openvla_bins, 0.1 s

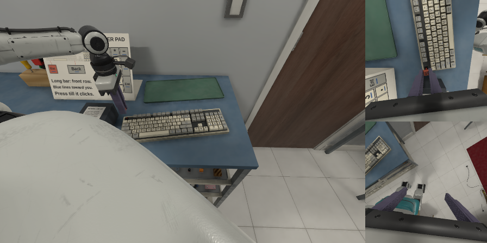R 311 67 36, 0 66 75, 75 49 -44, 128. L -243 -52 588, 0 66 75, 12 74 -66, 17. Base. Head 41 49. Camera 1336, 0 -66 -75

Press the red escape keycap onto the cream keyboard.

128 128 128 128 128 128 255 128 131 132 128 128 128 19 128 128 128 128 128
